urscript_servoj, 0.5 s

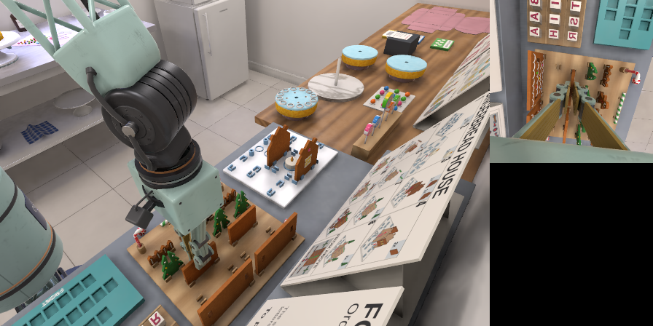R joints 63 33 119 0 28 118, 324 -582 974, 0 0 -100, 1 100 0, 7. Torso joints 160. Base. Camera 178 -880 1494, 52 53 -67, 67 -74 -6
servoj([1.1029, 0.5786, 2.0777, -0.0003, 0.4846, 2.0528])
rq_move(246)
set_torso([0.160])
set_base([0.000, 0.000, 0.0000])

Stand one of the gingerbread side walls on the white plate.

servoj([1.1012, 0.5297, 2.0618, -0.0004, 0.5485, 2.0502])
rq_move(244)
set_base([0.000, 0.000, 0.0002])
